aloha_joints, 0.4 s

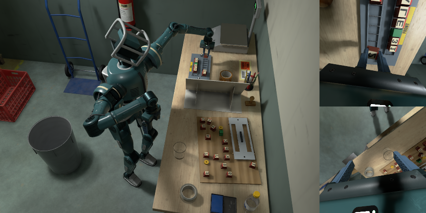R joints 131 53 -103 116 -59 97 -118, 360 -210 346, 0 0 -100, 0 100 0, 110. L joints 39 100 -68 56 113 -71 60, 223 755 108, 0 0 -100, -97 -26 0, 25. Torso joints 499. Base. Camera 919 -926 1560, -37 53 -76, 83 55 -3
[0.688, 1.740, -1.192, 0.984, 1.978, -1.242, 1.039, 0.23, 2.292, 0.919, -1.805, 2.019, -1.035, 1.700, -2.058, 1.00, 0.499, 0.000, 0.000, 0.000]

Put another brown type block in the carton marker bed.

[0.672, 1.705, -1.218, 0.933, 2.005, -1.212, 1.145, 0.00, 2.292, 0.919, -1.805, 2.019, -1.035, 1.700, -2.058, 1.00, 0.499, 0.000, 0.000, 0.000]
